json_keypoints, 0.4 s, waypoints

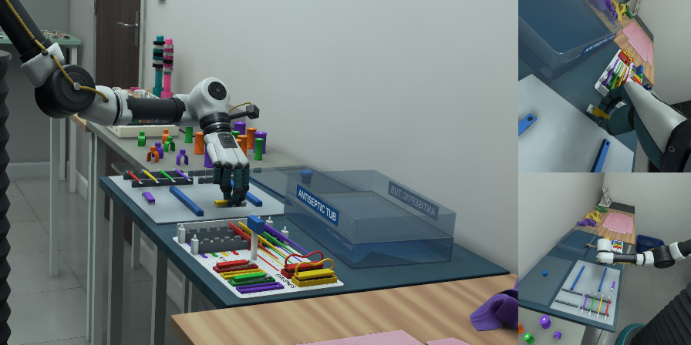R 418 -518 44, -3 1 -100, -26 -96 0, 10, tips 15 35 124, 23 60 125, 6 60 125, -10 40 59, -21 40 54. Base. Camera -820 -1748 542, 71 66 -24, 69 -72 6
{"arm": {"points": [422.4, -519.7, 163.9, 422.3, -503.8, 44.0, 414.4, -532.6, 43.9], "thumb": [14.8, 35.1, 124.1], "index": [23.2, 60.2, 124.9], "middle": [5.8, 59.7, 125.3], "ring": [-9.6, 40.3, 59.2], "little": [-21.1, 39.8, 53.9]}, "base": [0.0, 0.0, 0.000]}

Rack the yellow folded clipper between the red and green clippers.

{"arm": {"points": [329.7, -586.0, 179.6, 325.9, -573.1, 59.9, 320.0, -592.2, 59.7], "thumb": [15.8, 46.5, 120.5], "index": [23.2, 54.6, 123.4], "middle": [5.7, 54.2, 123.3], "ring": [-9.6, 41.5, 56.7], "little": [-21.0, 40.2, 52.3]}, "base": [0.0, -0.1, 0.000]}
